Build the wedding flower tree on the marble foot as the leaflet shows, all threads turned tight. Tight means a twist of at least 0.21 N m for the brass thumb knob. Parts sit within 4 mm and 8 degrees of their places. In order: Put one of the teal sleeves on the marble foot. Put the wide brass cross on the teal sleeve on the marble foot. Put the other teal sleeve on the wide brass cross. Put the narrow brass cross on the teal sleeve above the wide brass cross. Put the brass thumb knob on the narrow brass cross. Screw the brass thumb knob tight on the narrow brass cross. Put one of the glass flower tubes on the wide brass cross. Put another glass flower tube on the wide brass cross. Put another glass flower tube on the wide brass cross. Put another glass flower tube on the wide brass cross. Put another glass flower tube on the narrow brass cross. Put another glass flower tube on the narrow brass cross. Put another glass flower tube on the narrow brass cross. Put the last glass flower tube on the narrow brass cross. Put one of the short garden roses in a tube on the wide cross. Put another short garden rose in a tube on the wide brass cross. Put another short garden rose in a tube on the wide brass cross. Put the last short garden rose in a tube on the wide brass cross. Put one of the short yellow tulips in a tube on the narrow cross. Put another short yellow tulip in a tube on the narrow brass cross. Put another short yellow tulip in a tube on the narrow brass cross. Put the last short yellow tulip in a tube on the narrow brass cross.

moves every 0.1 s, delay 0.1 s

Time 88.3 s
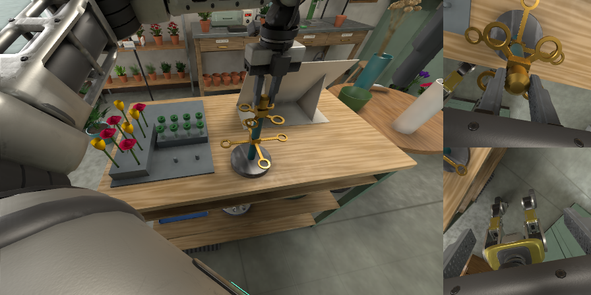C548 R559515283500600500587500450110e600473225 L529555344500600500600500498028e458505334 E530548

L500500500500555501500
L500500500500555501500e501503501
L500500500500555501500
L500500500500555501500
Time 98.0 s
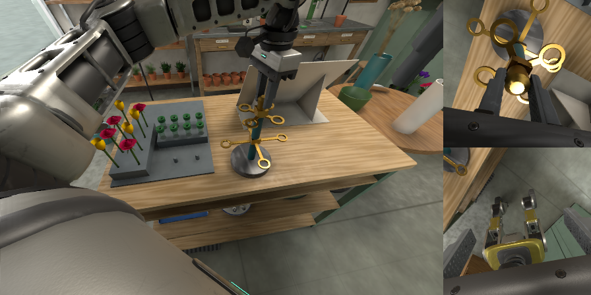C548 R559515283500600500587500450110e600473225 L529555344500600500464500593028e459515336 E530548

L500500500500500500511
hold
hold
hold
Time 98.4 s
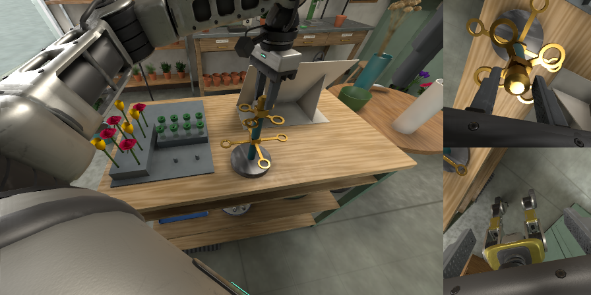C548 R559515283500600500587500450110e600473225 L529555344500600500464500593039e459515336 E530548

L500500500500496500500
L500500500500477500500
L500500500500456500500
L500500500500446500500
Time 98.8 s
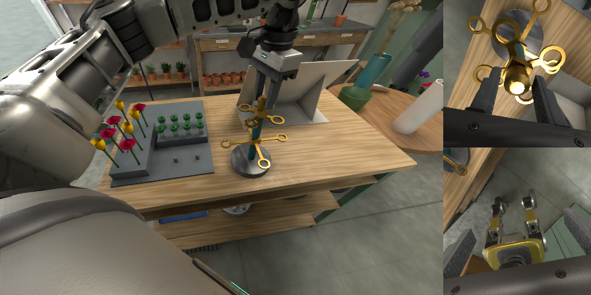C548 R559515283500600500587500450110e600473225 L529555344500600500444500583039e459515336 E530548

L500500501500444500500
L500500501500444500500e498494499
L500500500501444500500
L500500499501444500500
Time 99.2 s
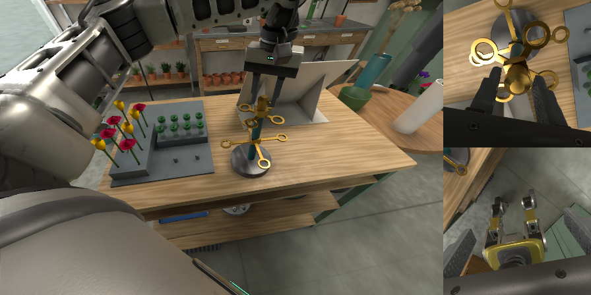C548 R559516283500600500587500450110e600473225 L529555344500600500401500516039e459513336 E530548

L500500499500444500500
L500500500500444499500
L500500501500444499500
L499500500500444500500
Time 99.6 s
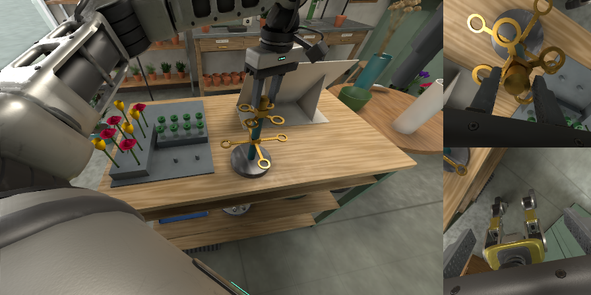C548 R559516283500600500587500450110e600473225 L529555344500600501421500438039e458512336 E530548

L500500500500444500500e498492498
L500500500500444500500
L500499500500444500500
L500500500500444500500
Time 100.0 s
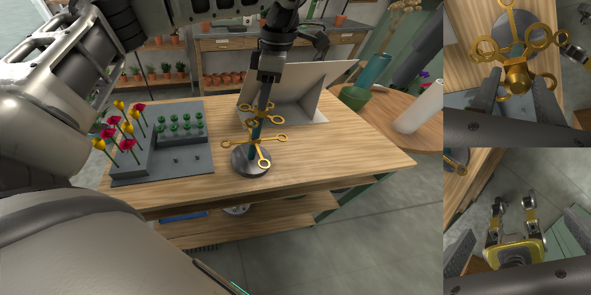C548 R559515283500600500586500450110e600473225 L529555344500600500492500400039e458509335 E530548

L500500500500444499500
L500500500500444499500
L500500500500444500500
L500500500500444500500
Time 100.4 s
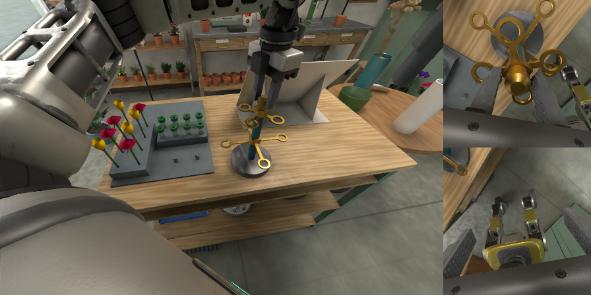C548 R559515283500600500587500450110e600473225 L529555344500600500567500426039e458508335 E530548

L500500500500444500500e500492498
L500500500500444500500
L500500500500444500500
L500500500500444500500
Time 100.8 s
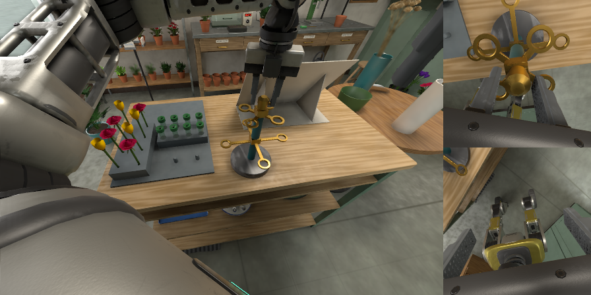C548 R559515283500600500587500450110e600473225 L529555344500600500600500499039e458505334 E530548

L500500500500444500500
L500500500500444500500
L500500500500444500500
L500499500500444500500e500489496
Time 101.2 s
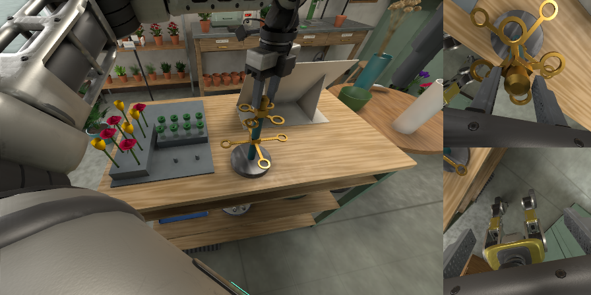C548 R559516283500600500587500450110e600473225 L529555344500600500576500565039e458504334 E530548

L500500500500447500500
L500500500500466500500
hold
hold
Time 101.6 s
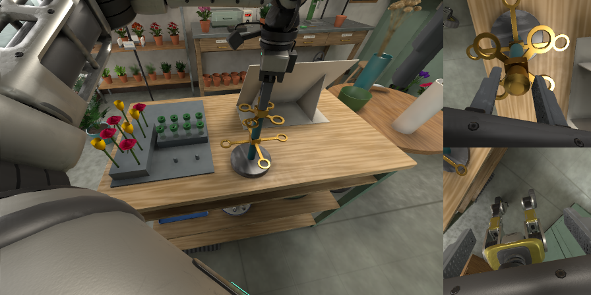C548 R559515283500600500587500450110e600473225 L529555344500600500515500599039e458500333 E530548

L500500500500500500461
hold
hold
hold
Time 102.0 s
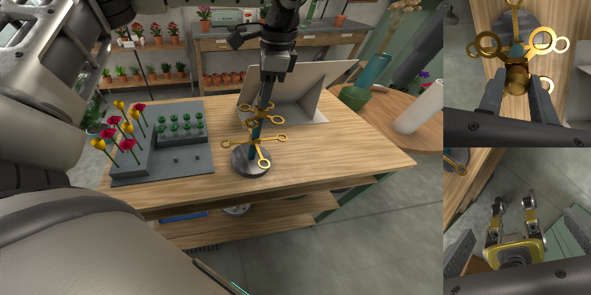C548 R559515283500600500587500450110e600473225 L529555344500600500515500599028e458500333 E530548

L500500500500504500500
L500500500500523500500
L500500500500544500500
L500500500500554500500
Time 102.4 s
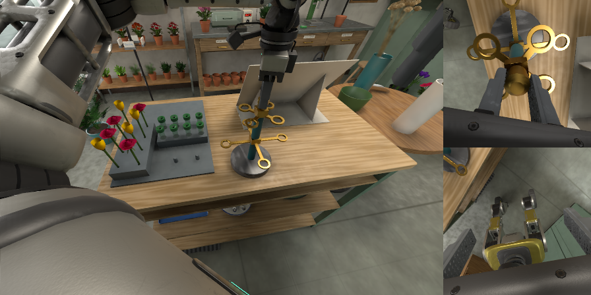C548 R559515283500600500587500450110e600473225 L529555344500600500536500593028e458502333 E530548

L500500500500556500500
L500500500500556500500
L500500500500556500500
L500500500500556500500
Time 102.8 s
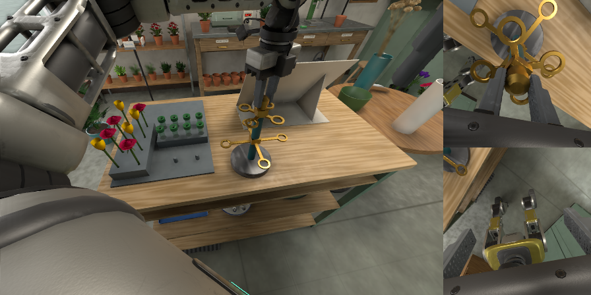C548 R559515283500600500587500450110e600473225 L529555344500600500593500537028e458505334 E530548

L500500500500556500500
L500500500500556500500
L500500500500556500500e501503501
L500500500500556500500
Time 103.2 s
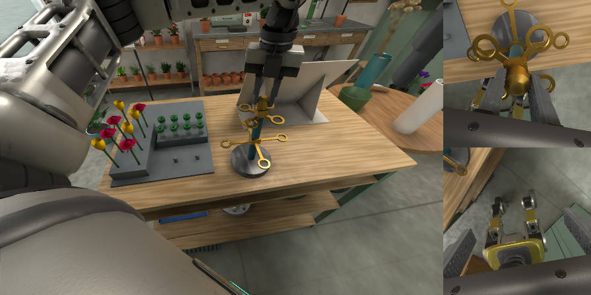C548 R559515283500600500587500450110e600473225 L529555344500600500591500457028e458507335 E530548

L500500500500556500500
L500500500500556500500
L500500500500556500500
L499500500500556500500
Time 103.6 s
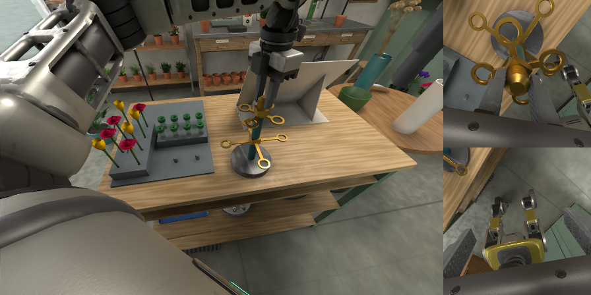C548 R559516283500600500587500450110e600473225 L529555344500600500531500405028e458510335 E530548

L499500500500556500500
L499500500500557500500e500500500
L500500500501557500500
L500500501501556500500
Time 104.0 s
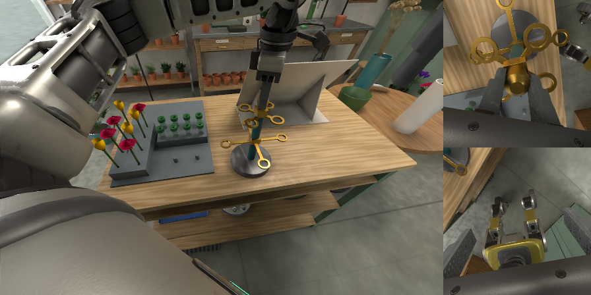C548 R559515283500600500587500450110e600473225 L529555344500600500451500413028e458511336 E530548

L500500501501556500500
L500500501501556500500
L500500501501556500500
L500500501501556500500
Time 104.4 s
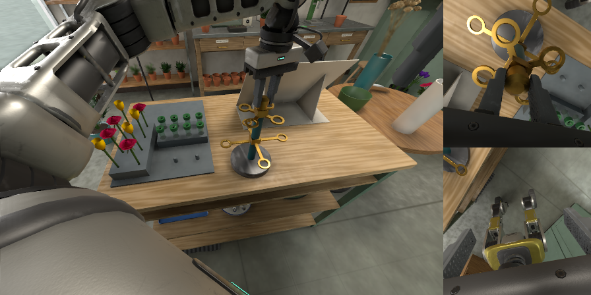C548 R559515283500600500587500450110e600473225 L529555344500600500403500477028e458513336 E530548

L500500501501556500500
L500500501500556500500
L500500501500556500500
L500500501500556500500e500500500
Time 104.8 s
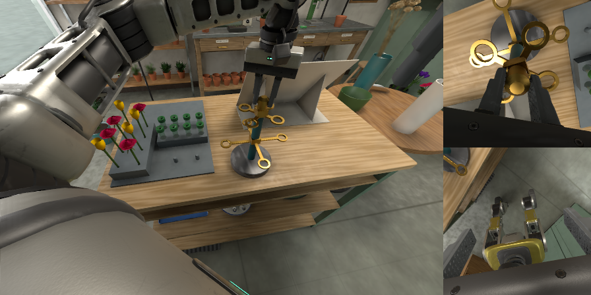C548 R559515283500600500587500450110e600473225 L529555344500600500417500555028e459515337 E530548

L500500501500553500500
L500500501500534500500
hold
hold
